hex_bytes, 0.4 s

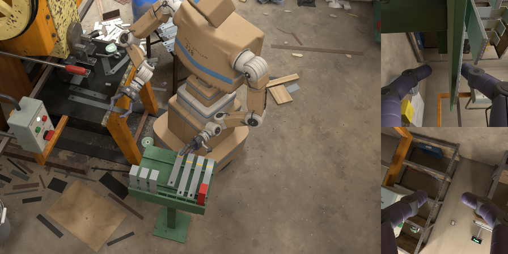R -289 1549 1121, -55 41 -72, 83 33 -45, 42, tips 0 -30 146, 0 29 146. L 41 1669 949, -69 0 -72, 0 -100 0, 34, tips 0 27 147, 0 -24 147. Base. Camera 1655, 4 83 56, 100 -5 0

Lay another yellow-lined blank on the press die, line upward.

800800800800800800AA680080080080080080077784470B81574B7FFCFD8007E67F6800800800800800800
